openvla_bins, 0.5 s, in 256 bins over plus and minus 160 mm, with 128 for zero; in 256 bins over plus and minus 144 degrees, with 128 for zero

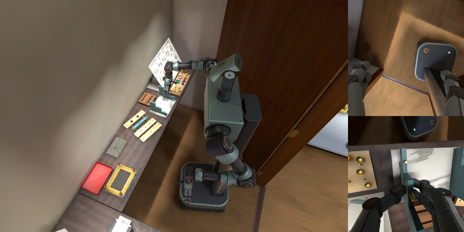R -53 -202 1894, -7 75 66, -40 59 -70, 4, tips 0 -6 144, 12 15 149, -12 15 149. L 88 494 1503, -2 66 75, 5 -75 66, 126, tips 0 75 145, 12 -74 147, -12 -74 147. Base. Camera 1513, 1 -59 -81

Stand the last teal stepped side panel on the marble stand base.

128 130 132 129 126 130 0 128 128 128 128 128 128 128 128 128 128 128 128 128 128 128 255 128 128 128 128 128 128 128 128 128 128 128 128
